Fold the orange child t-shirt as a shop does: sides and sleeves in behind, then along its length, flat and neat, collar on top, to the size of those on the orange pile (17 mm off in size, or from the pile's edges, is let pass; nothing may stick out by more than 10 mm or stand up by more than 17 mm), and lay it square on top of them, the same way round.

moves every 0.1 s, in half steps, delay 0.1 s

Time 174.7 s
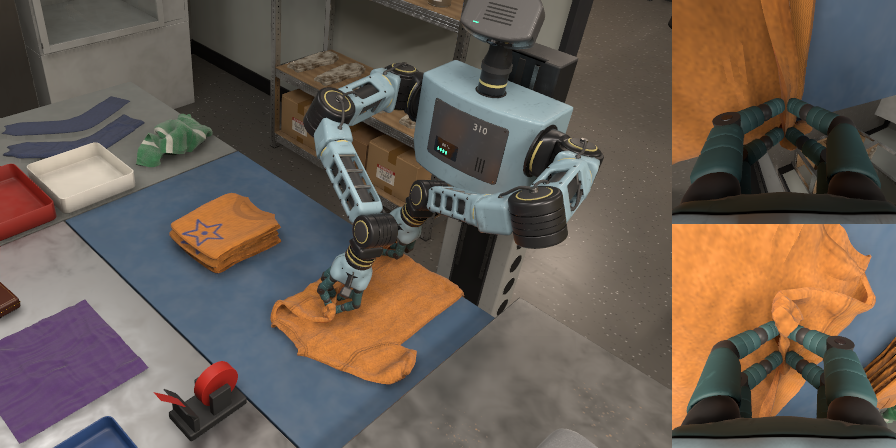C537 R514740495470595509407469521000t520490628i519506628m481508628r481492628e507663559 L546742546470590530436457564000t518509628i519494627m481493627r481509628e599660470

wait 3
L503500501495500496500
L504500500493500493500
L506500498487500487500
L508500497483500485500t500477487i500530478m500531478r500467476
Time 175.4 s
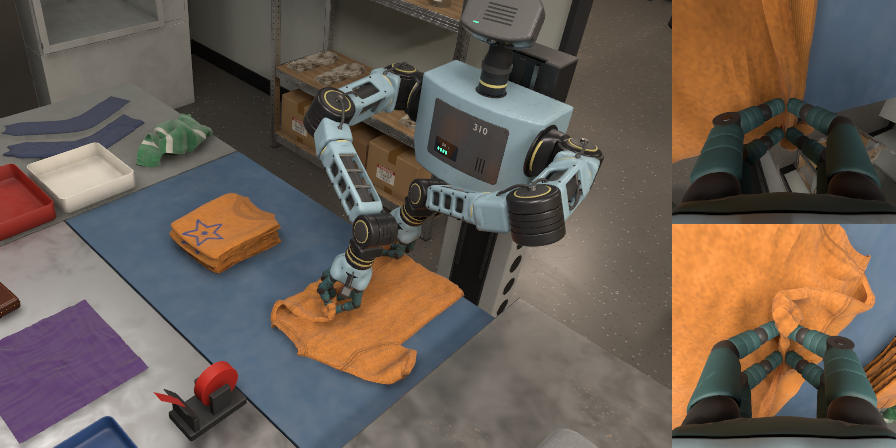C537 R514740495470595509407469521000t520490628i519506628m481508628r481492628e507663559 L547742545472592528435461565000t518509628i519494627m481493628r481509628e598660471

L508500497482500483500t500478488i500529480m500530479r500468478
L508498497482500483500t500479488i500528480m500529480r500469479
L508498497485500484500t500485493i500521488m500522488r500477487
L508498497486500485500t500499499i500503498m500504498r500495497
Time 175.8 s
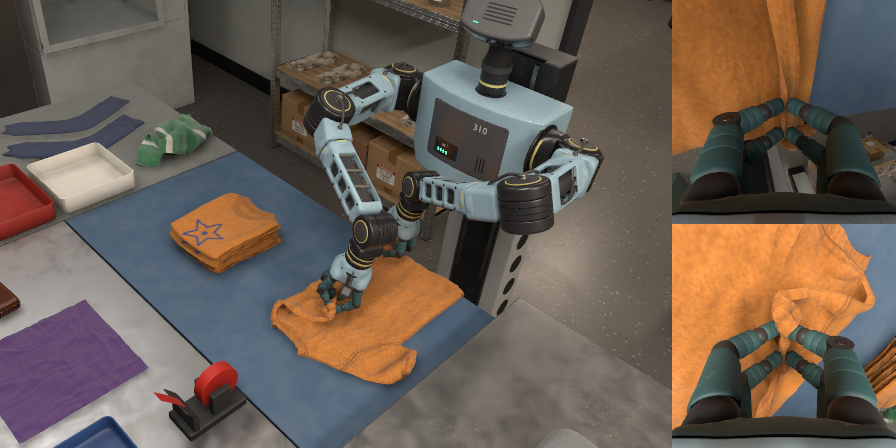C537 R514740495470595509407469521000t520490628i519506628m481508628r481492628e507663559 L548742544481596519432474568000t518509629i519494627m481493628r481508628e593657474

L508500497486500485500t500508502i500490503m500491503r500508502
L508500497484500486500t500512503i500485504m500486504r500512503
L506500498484500486500t500514503i500482504m500482504r500516503
L504498500484500486500t500508501i500489502m500489502r500510502
